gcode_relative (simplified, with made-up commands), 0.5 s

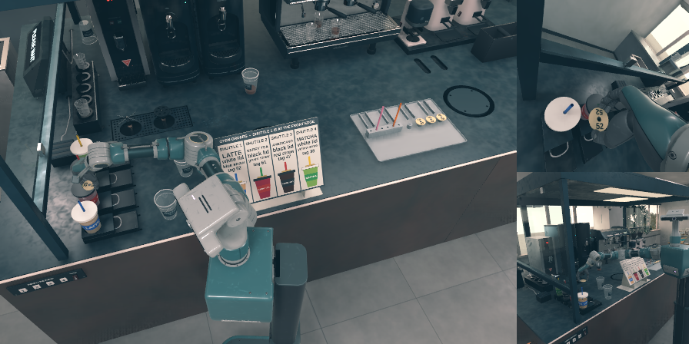R 626 -418 254, 2 -1 -100, 91 -42 2, 42, tips 15 17 124, 24 75 126, 7 74 126, -10 41 60, -22 40 55. Base. Camera -28 497 1438, 2 -64 -77, -100 -4 0

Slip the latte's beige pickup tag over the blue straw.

G91 G1 X31.3 Y42.7 Z-14.3 A0.0 B0.1 C0.3 S27.0
